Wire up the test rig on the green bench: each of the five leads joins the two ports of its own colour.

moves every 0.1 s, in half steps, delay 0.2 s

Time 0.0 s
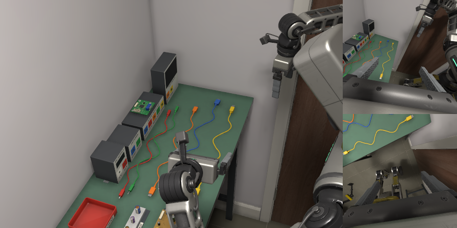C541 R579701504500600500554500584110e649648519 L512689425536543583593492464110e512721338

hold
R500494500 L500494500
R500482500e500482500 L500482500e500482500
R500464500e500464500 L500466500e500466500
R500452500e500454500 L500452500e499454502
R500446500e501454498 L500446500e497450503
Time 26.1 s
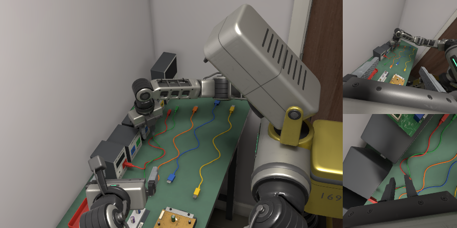C541 R466752511498600506590499543025e537712524 L466670395510543590599492493110e493702312

R527502568503536499503
R527500568502536501500
R528500567502536501500
R527500568502536501500
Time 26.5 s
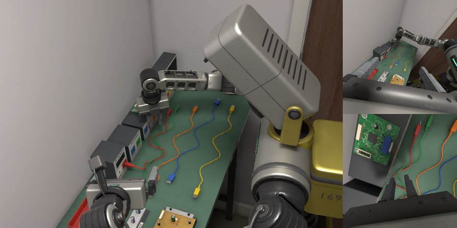C541 R472752526500600507598498518028e543710529 L466670395510543590599492493110e493702312

R527500568501536498500
R528506567501536498500
R528510567502534501500
R527514558502528501500
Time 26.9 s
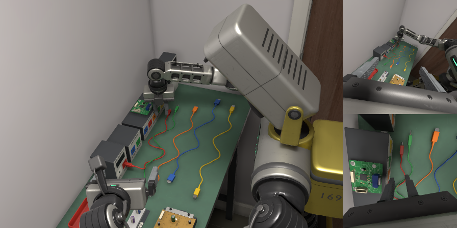C541 R478752541503600507599498490028e548709532 L466670395510543590599492493110e493702312

R523516545503522499500
R511512526503514499500
R505504510
hold
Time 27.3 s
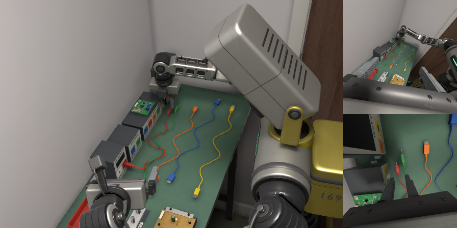C541 R483756552505600508596498471028e551708533 L466670395510543590599492493110e493702312

hold
hold
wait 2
R497528507497502503495
R494554515496504505494
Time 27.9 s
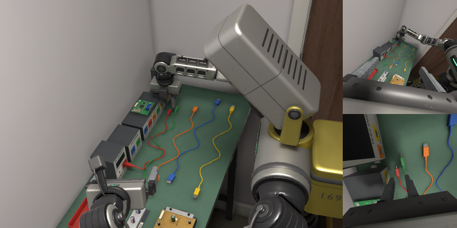C541 R484756553505600508595498470028e551708533 L466670395510543590599492493110e493702312

R495560513496502505500
R497548507
R499526502
hold
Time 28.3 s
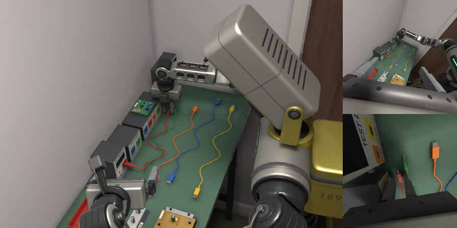C541 R483767555502600505595500468022e551712531 L466670395510543590599492493110e493702312

R500502500
hold
R500500500500502500478
hold
R500500500500500500500
